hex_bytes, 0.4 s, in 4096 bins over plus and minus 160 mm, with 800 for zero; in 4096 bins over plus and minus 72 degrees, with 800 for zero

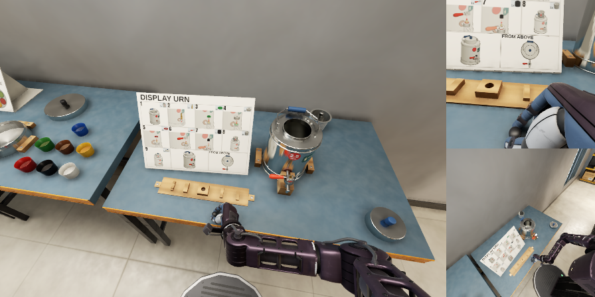R -29 662 244, -55 80 25, 41 0 91, 5, tips 13 25 105, 13 48 106, 6 37 58, -8 34 52, -17 32 47. Base. Camera 676, 0 78 63, 100 0 0

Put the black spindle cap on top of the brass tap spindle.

82E8CE6648058007FAFFF8008008008008008008008017DF8017FF7E47FA80E7E9800800800
